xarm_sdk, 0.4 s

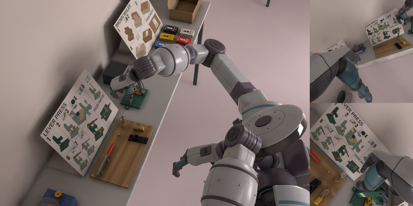R 727 -395 173, -1 -16 -99, 100 -9 0, 19, tips 21 30 153, 22 86 155, 9 54 93. L 391 88 346, 0 0 -100, -100 0 0, 119, tips 21 14 152, 30 -130 154, 6 -130 154. Base. Camera 497 734 1460, 4 -65 -76, -100 -6 -1
right.set_servo_cartesian([726.7, -394.7, 173.3, 179.9, 9.1, 85.1])
right.set_gripper_position(136)
right.move_thumb(21.5, 30.5, 153.3)
right.move_index(22.4, 85.7, 154.6)
right.move_middle(8.7, 54.1, 92.6)
left.set_servo_cartesian([391.5, 87.7, 345.6, 180.0, 0.0, -90.0])
left.set_gripper_position(850)
left.move_thumb(21.5, 13.6, 151.9)
left.move_index(29.9, -129.6, 153.6)
left.move_middle(5.8, -130.2, 154.5)
base.move(0.0, 0.0, 0.0)

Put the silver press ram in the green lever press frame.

right.set_servo_cartesian([727.7, -348.1, 130.9, 179.4, 8.6, 84.0])
right.set_gripper_position(135)
right.move_thumb(20.8, 30.2, 153.3)
right.move_index(22.1, 85.6, 154.6)
right.move_middle(8.6, 54.5, 92.4)
left.set_servo_cartesian([391.3, 87.6, 346.0, 180.0, 0.0, -90.0])
base.move(0.1, 0.0, 0.0)
